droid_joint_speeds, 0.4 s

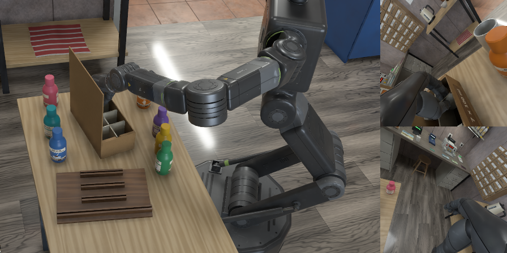R joints 118 19 -79 86 -102 96 -115, 517 -31 382, 0 0 -100, 100 0 0, 96, tips 15 -12 123, 21 106 124, 4 106 125, -13 107 122, -28 104 102. L joints 101 57 -117 99 90 -27 -12, 538 241 59, 18 4 -98, -64 76 -9, 0, tips 15 -40 124, 23 -53 125, 7 -52 125, -10 -41 61, -21 -39 54. Torso joints 275. Base. Camera 238 1414 1117, 1 -73 -68, -98 -14 14

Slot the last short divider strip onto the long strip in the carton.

[0.00, 0.00, 0.00, -0.01, 0.00, 0.00, 0.00, 0.00, 0.000, 0.000, 0.000, 0.000, 0.000, 0.000, 0.000, 0.000, 0.000, 0.000, 0.000, 0.000, 0.000, 0.000, 0.000, -0.01, 0.00, 0.00, 0.00, -0.01, 0.01, 0.00, 1.00, 0.000, 0.000, 0.000, 0.000, 0.000, 0.000, 0.000, 0.000, 0.000, 0.000, -0.001, -0.003, -0.001, -0.002, -0.006, 0.000, 0.000, 0.000, 0.000]
